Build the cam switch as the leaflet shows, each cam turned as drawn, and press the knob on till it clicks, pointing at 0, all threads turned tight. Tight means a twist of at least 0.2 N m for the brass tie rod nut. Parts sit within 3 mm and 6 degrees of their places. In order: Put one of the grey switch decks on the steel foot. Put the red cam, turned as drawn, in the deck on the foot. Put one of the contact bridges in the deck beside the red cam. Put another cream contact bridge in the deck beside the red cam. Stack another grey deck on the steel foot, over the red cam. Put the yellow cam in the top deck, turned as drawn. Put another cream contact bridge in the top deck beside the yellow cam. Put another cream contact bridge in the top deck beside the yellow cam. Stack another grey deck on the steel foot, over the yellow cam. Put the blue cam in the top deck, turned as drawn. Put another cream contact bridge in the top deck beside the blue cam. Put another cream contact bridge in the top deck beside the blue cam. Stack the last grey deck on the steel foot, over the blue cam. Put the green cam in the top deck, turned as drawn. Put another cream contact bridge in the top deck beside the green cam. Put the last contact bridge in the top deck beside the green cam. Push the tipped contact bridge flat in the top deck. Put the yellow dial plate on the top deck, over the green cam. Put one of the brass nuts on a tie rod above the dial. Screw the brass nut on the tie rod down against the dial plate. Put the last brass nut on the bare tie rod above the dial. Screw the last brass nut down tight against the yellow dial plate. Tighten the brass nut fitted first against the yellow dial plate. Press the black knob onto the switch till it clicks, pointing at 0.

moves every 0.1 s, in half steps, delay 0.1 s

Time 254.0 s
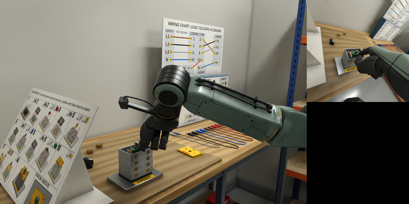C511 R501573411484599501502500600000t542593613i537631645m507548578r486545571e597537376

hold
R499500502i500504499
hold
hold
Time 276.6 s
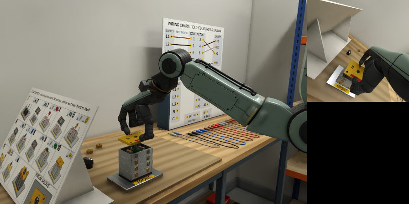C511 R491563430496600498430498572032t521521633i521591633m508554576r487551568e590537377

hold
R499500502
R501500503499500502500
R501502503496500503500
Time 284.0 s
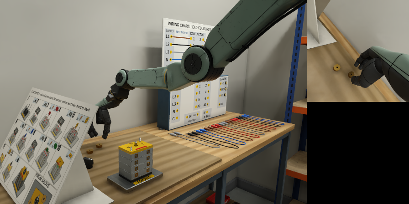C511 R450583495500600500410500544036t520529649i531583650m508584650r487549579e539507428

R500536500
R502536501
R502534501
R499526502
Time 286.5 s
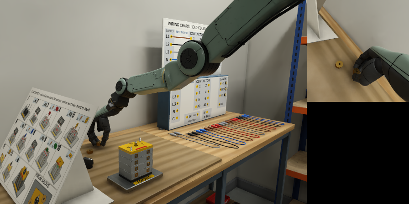C511 R450590495500600500410500544017t519537648i531574650m508573649r487550571e537504430

hold
hold
Rm500493497r500501499
R504498497500498500500
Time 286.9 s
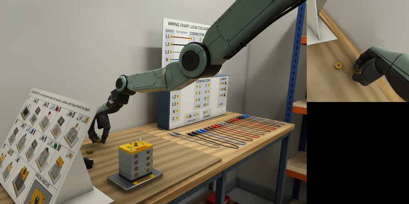C511 R450588495500600500410500544017t519537648i531573650m508573649r487551568e538505429

R512490486500494500500
R522484475500488500500
R530478464500482500500
R536472456500478500500
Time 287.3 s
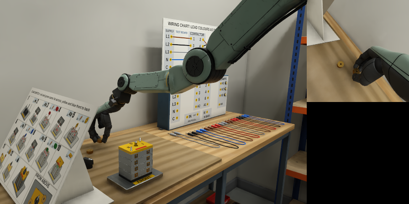C511 R452586493500600500408500540017t519537648i531573650m509573649r486551568e542510426

R543468446500472500500
R550464438498468499500
R554462433498466499500
R557462433498464499500
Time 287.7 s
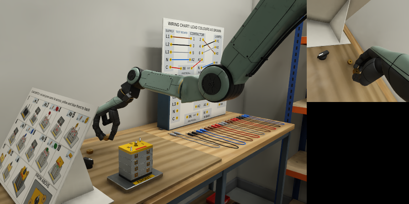C511 R463578479500600501402499518017t519537648i531573650m509573649r486551568e555523415

R557462433498464499500
R555462432496464498500
R555462432496464498500
R554464433498464499500
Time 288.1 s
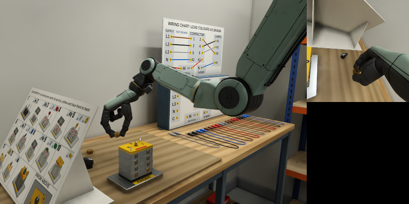C511 R474571466499600501400499494017t519537648i531573650m509573649r486551568e561527410

R555466432499464497500
R555468432497464496500
R552472437496466498500
R547480443496470498500
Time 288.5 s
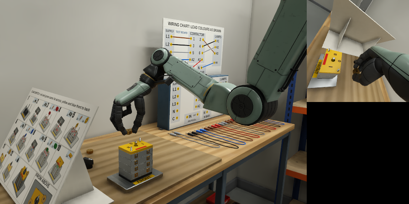C511 R486563451499600502405500468017t519537648i531573650m509573649r486551568e568531404

R536494456498478499500
R524506472498484499500
R513508484
R505504496
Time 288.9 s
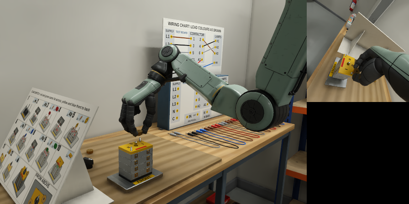C511 R494561441499600501412500452017t519537648i531573650m509573649r486551568e572533399

R500500500498498499500
hold
hold
R500502500
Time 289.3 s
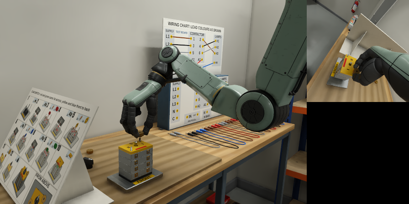C511 R494561441500600500413500450017t519537648i531573650m509573649r486551568e572533399

R500506500501500498500
R500510500
R500510500
R500510500
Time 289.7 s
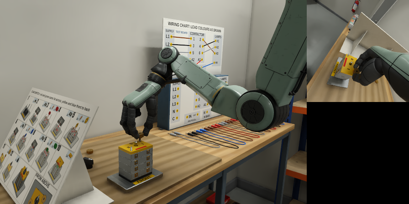C511 R494563441500600500413501450017t519537648i531573650m509573649r486551568e572533399

R500512500
R500510500
hold
hold
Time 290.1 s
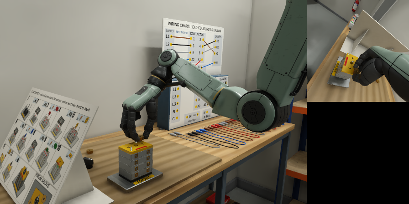C511 R494565441500600500413501450017t519537648i531573650m509573649r486551568e572533399

R502502501500514500500
R502502501500530500500
R503502499500546500500
R503502499500558500500
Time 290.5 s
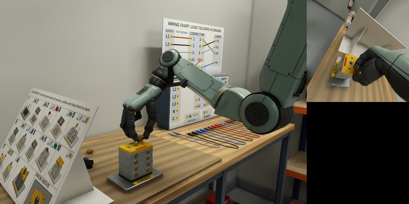C511 R495565441500600500407501464017t519537648i531573650m509573649r486551568e576535394

R502502501502568501500
R501502498502574501500t503514496m499493497
R501502498502574501500
R500502500500570500500
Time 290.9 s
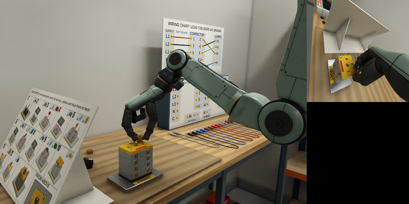C511 R495565441500600500400500508017t519537648i531573650m508573649r486551568e582537386

R500502500500566500500
R500502500502564501500
R500502500502562501500
R500502500502562501500
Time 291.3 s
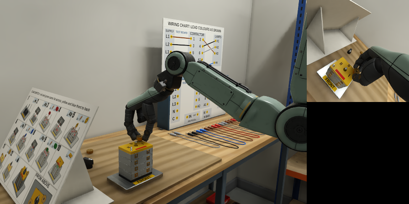C511 R495565441500600500420500560017t520537648i531573650m508573649r486551568e588537379

R500502500501564498500
R498502499501566498500
R498502499500568500500
R500502500500570500500
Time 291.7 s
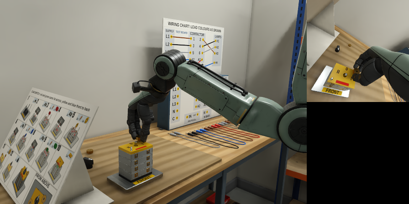C511 R495565440500600500458500591017t520537648i531573650m508573649r486551568e584537380

R498502499501572498500
R497502501501570498500
R497502501498562499500t501509498i499495499m500496499
R499500502498544499500t501502500i500499500m500499500
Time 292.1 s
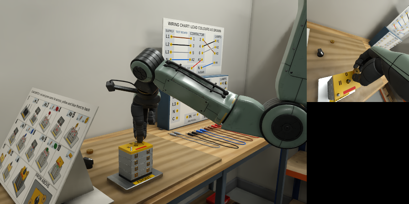C511 R495565440499600501503499600017t519537648i531573650m508573649r486551568e575536382

R499500502499526497500t501500500i500501500m500501500
R500502500t501500500
Rt501500500i500502500m500501500
R500500500500500500500i500502500m500501500
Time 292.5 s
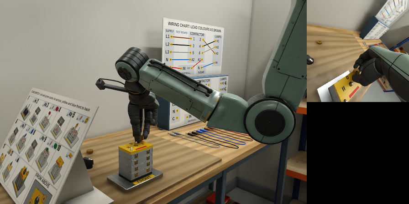C511 R494565441500600501526499597020t519535649i531574650m508574649r486551568e568535384

R500500500t500498500i500503500m500502500
Rt500498499i500502500
R500500500500496500500t500499499
R500500500500484500500i500502500m500501500r500499504
R500500500500468500500m500502500r500499506
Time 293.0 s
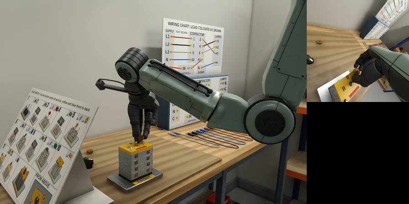C511 R494565441500600501524499597024t520533648i531577650m508576649r486551568e570535384

R502500501500448500500t500500501r500499506
R503500499500434500500r500499506
R503500499499430502500r500499505
R502500501499428502500m500501501r500499505
